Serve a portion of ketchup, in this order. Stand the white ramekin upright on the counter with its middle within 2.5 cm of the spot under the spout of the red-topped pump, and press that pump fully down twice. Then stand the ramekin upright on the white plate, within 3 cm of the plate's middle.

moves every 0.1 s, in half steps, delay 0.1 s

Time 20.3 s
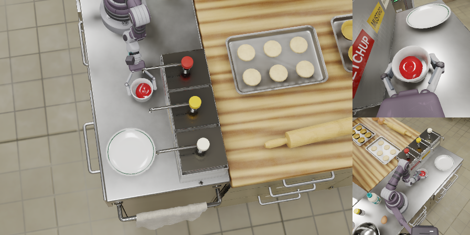C573 R486921404522548415403500476077e486853440

R476462388497520499500
R475462371499514498500
R472468364500508500500
R470474360
R474484363501498502500
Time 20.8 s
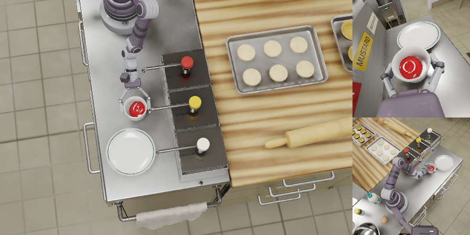C573 R481914382511548413401501487077e491851443

R480492371501496502500
R490506389499494503500
R499516409
R502518442
R501512469499498498500
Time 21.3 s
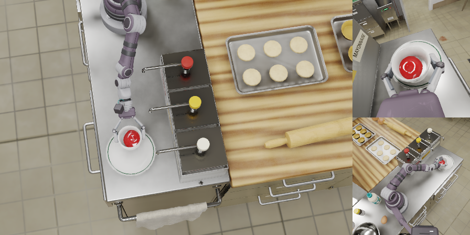C573 R478913357513548413401499485077e480863436

hold
hold
hold
hold
hold
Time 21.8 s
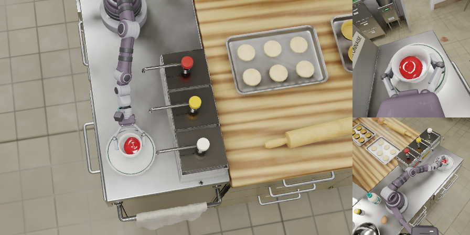C573 R478915353514548413401500484077e476869435

R499514498
R499528494
R501534493
R500530496
hold
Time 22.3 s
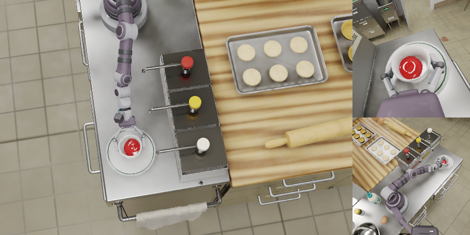C573 R478918352514548413401500484077e474873435

hold
hold
R501504502
hold
hold
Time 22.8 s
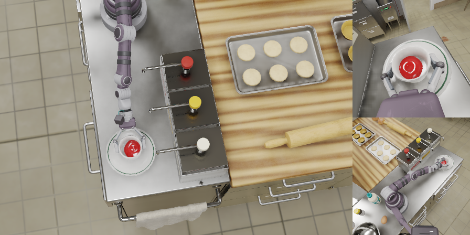C573 R478920352514547413401500484077e473876436

hold
R500504500502502499515
hold
hold
R500502500500500500500
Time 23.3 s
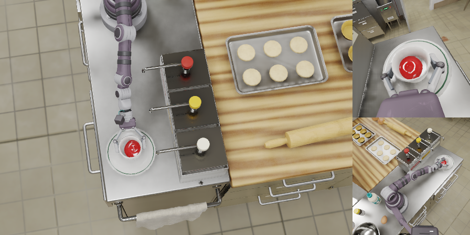C573 R478921352513548413401500485078e473876436

hold
hold
R500490504
R498474514
R496450526
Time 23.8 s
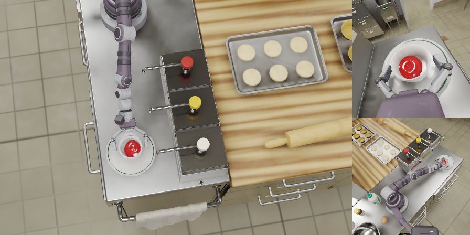C573 R478921352513548413401500485092e473876436

R494422540
R493406547
R492404552
R494424544499502498500e519414527
R497454528
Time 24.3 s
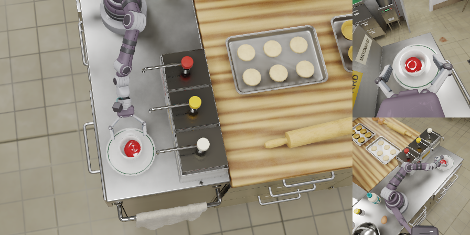C573 R477906360513548413401500485092e482856438

R499478513
hold
hold
hold
hold
